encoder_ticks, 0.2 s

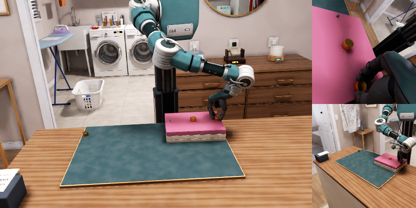R joints 66 -1 -96 63 92 -105 -144, 424 68 962, 0 -1 -100, -85 -52 1, 16, tips 14 28 125, 24 59 126, 6 59 125, -10 41 57, -21 40 52. Torso joints 883. Base. Camera 1406 -462 1495, -89 24 -39, 27 96 -4
2797,2036,956,2760,3092,850,413,16,14,28,125,24,59,126,6,59,125,-10,41,57,-21,40,52,883,0,0,2048

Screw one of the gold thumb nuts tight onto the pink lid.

2770,2108,1022,2779,3168,952,657,2,18,47,120,22,47,122,5,51,122,-11,42,56,-21,40,52,885,0,0,2048
